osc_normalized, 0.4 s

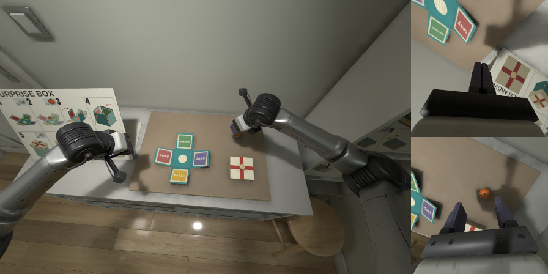R 568 -169 127, 32 15 -94, 41 -91 -1, 59. L 482 240 160, 33 -21 -92, -19 94 -28, 1. Base. Head -4 60. Camera 226 -5 660, 49 -3 -87, -7 -100 0

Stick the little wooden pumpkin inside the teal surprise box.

[0.064, -0.027, -0.226, -0.002, 0.003, -0.048, -0.18, 0.124, -0.123, -0.347, 0.116, -0.118, -0.424, 1.00, 0.000, 0.000, 0.000, 0.000, 0.000]
